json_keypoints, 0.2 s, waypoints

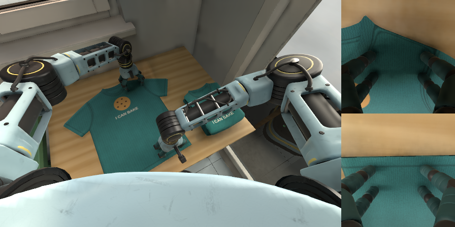R 260 8 17, 0 0 -100, -53 85 0, 63, tips 19 -40 131, 19 39 131, -19 39 131, -19 -39 131. L 592 217 16, 0 0 -100, 53 -85 0, 64, tips 19 40 131, 19 -40 131, -19 -40 131, -19 40 131. Base. Camera 119 3 578, 47 1 -88, 3 -100 0
{"right": {"points": [259.7, 8.0, 137.4, 281.6, -27.4, 17.5, 237.5, 42.9, 17.4], "thumb": [18.6, -39.8, 130.7], "index": [18.6, 39.4, 131.0], "middle": [-18.6, 39.4, 131.0], "ring": [-18.6, -39.4, 131.0]}, "left": {"points": [592.4, 216.9, 136.3, 614.4, 181.8, 16.2, 570.0, 252.5, 16.4], "thumb": [18.6, 39.9, 131.2], "index": [18.6, -39.8, 131.4], "middle": [-18.6, -39.8, 131.4], "ring": [-18.6, 39.7, 131.4]}, "base": [0.0, 0.0, 0.000]}

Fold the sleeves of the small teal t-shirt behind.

{"right": {"points": [259.5, 7.4, 135.7, 281.4, -28.0, 15.7, 237.2, 42.4, 15.7], "thumb": [18.6, -40.0, 130.7], "index": [18.6, 39.8, 131.1], "middle": [-18.6, 39.8, 131.1], "ring": [-18.6, -39.7, 131.0]}, "left": {"points": [591.7, 217.3, 133.8, 613.7, 182.1, 13.7, 569.1, 253.0, 14.0], "index": [18.6, -40.4, 131.4], "middle": [-18.6, -40.4, 131.4], "ring": [-18.6, 40.1, 131.4]}, "base": [0.1, 0.1, -0.001]}
